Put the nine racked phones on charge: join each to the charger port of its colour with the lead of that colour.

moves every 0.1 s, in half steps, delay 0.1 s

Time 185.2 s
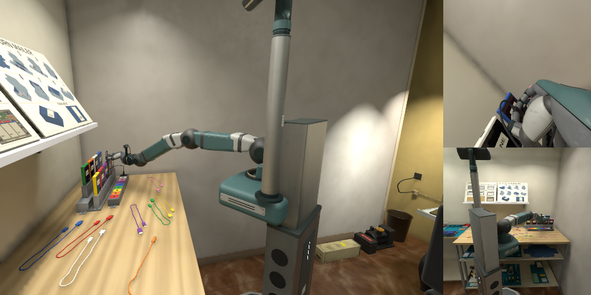C512 R337583553403511480480501598000t519536605i519556608m507545562e467544501

R497518503
R496518501
R497518497
hold
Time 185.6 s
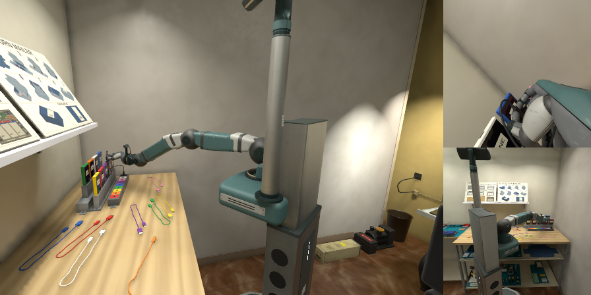C512 R337583554403511480480501598000t519536605i519556608m507545562e467544502

R501518498
hold
hold
hold
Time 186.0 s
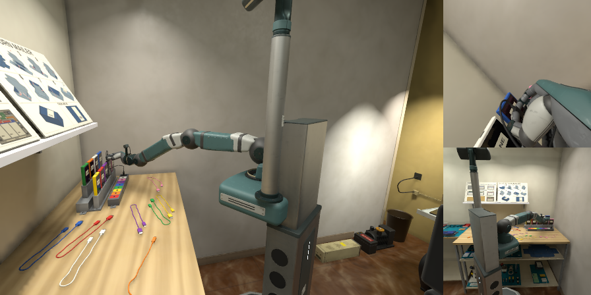C512 R337583553403511480480501598000t519536605i519556608m507545562e467544501

R499520498t502522487i505478484
R501524498
R501528498
R501530498
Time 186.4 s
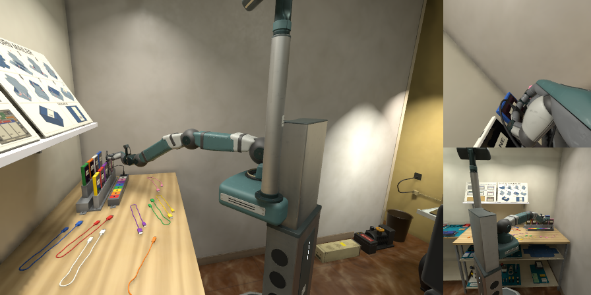C512 R337583553403511480480501598000t519536605i519556608m507545562e467544501

hold
hold
hold
R498514499
R500504500
